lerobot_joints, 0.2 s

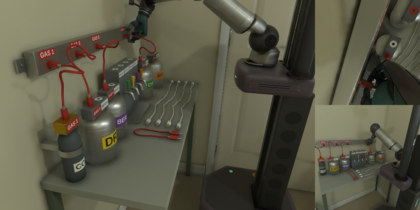R joints -21 56 -71 73 -98 -90 -118, 672 -12 335, 36 85 -39, -1 -42 -91, 2, tips 18 35 106, 18 58 108, 7 45 63, -10 43 56, -22 41 51. Torso joints 699. Base. Camera 251 1084 508, 22 -88 -41, -97 -24 0
{"j1.pos": -21.1, "j2.pos": 55.9, "j3.pos": -70.5, "j4.pos": 72.5, "j5.pos": -98.0, "j6.pos": -90.3, "j7.pos": -117.7, "grip.pos": 2, "thumb_x.pos": 17.8, "thumb_y.pos": 34.9, "thumb_z.pos": 105.5, "index_x.pos": 18.3, "index_y.pos": 58.5, "index_z.pos": 107.5, "middle_x.pos": 6.5, "middle_y.pos": 44.8, "middle_z.pos": 63.0, "ring_x.pos": -10.4, "ring_y.pos": 42.9, "ring_z.pos": 55.7, "little_x.pos": -22.1, "little_y.pos": 41.5, "little_z.pos": 50.7, "t1.pos": 698.8, "forward.pos": 0.0, "left.pos": 0.0, "turn_left.pos": 0.0}

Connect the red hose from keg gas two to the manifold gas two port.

{"j1.pos": -20.1, "j2.pos": 56.4, "j3.pos": -70.1, "j4.pos": 69.6, "j5.pos": -97.7, "j6.pos": -90.6, "j7.pos": -116.1, "grip.pos": 0, "thumb_x.pos": 22.0, "thumb_y.pos": 60.0, "thumb_z.pos": 87.1, "index_x.pos": 24.4, "index_y.pos": 32.5, "index_z.pos": 89.0, "middle_x.pos": 6.5, "middle_y.pos": 44.9, "middle_z.pos": 62.7, "ring_x.pos": -10.7, "ring_y.pos": 43.1, "ring_z.pos": 55.6, "little_x.pos": -21.7, "little_y.pos": 41.5, "little_z.pos": 50.6, "t1.pos": 699.0, "forward.pos": 0.1, "left.pos": -0.1, "turn_left.pos": 0.0}
